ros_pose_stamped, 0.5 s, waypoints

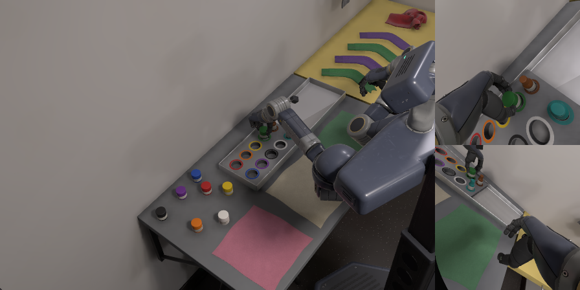R 475 -294 980, 0 0 -100, 92 40 0, 46, tips 15 16 124, 24 77 125, 7 77 125, -10 40 66, -22 39 59. L 650 93 868, 0 0 -100, -99 -11 0, 31, tips 15 -22 124, 24 -69 125, 6 -69 125, -10 -43 56, -22 -42 51. Base. Camera -513 774 2207, 64 -26 -72, -47 -87 -11
right_pose: {position: {x: 0.4751, y: -0.2942, z: 0.9801}, orientation: {x: 0.549, y: 0.836, z: 0.001, w: 0.002}}
right_gripper: {position: 0.0461}
right_thumb: {thumb_x: 0.0152, thumb_y: 0.0163, thumb_z: 0.1243}
right_index: {index_x: 0.0239, index_y: 0.0775, index_z: 0.1250}
right_middle: {middle_x: 0.0067, middle_y: 0.0773, middle_z: 0.1249}
right_ring: {ring_x: -0.0100, ring_y: 0.0404, ring_z: 0.0660}
right_little: {little_x: -0.0218, little_y: 0.0389, little_z: 0.0591}
left_pose: {position: {x: 0.6499, y: 0.0935, z: 0.8677}, orientation: {x: -0.746, y: 0.666, z: 0.000, w: 0.000}}
left_gripper: {position: 0.0314}
left_thumb: {thumb_x: 0.0153, thumb_y: -0.0223, thumb_z: 0.1241}
left_index: {index_x: 0.0236, index_y: -0.0686, index_z: 0.1253}
left_middle: {middle_x: 0.0062, middle_y: -0.0689, middle_z: 0.1251}
left_ring: {ring_x: -0.0105, ring_y: -0.0433, ring_z: 0.0556}
left_little: {little_x: -0.0221, little_y: -0.0420, little_z: 0.0511}
base: {forward: 0.0000, left: 0.0000, turn_left: 0.000}

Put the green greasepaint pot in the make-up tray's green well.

right_pose: {position: {x: 0.4751, y: -0.2943, z: 0.9801}, orientation: {x: 0.549, y: 0.836, z: 0.001, w: 0.002}}
right_gripper: {position: 0.0466}
right_thumb: {thumb_x: 0.0154, thumb_y: 0.0158, thumb_z: 0.1243}
right_index: {index_x: 0.0239, index_y: 0.0775, index_z: 0.1249}
right_ring: {ring_x: -0.0100, ring_y: 0.0405, ring_z: 0.0661}
right_little: {little_x: -0.0213, little_y: 0.0389, little_z: 0.0584}
left_pose: {position: {x: 0.6501, y: 0.0930, z: 0.8555}, orientation: {x: -0.745, y: 0.667, z: 0.000, w: 0.001}}
left_gripper: {position: 0.0166}
left_thumb: {thumb_x: 0.0159, thumb_y: -0.0359, thumb_z: 0.1214}
left_index: {index_x: 0.0226, index_y: -0.0608, index_z: 0.1233}
left_middle: {middle_x: 0.0060, middle_y: -0.0630, middle_z: 0.1236}
left_ring: {ring_x: -0.0107, ring_y: -0.0437, ring_z: 0.0553}
left_little: {little_x: -0.0214, little_y: -0.0412, little_z: 0.0508}
base: {forward: 0.0000, left: -0.0001, turn_left: 0.000}
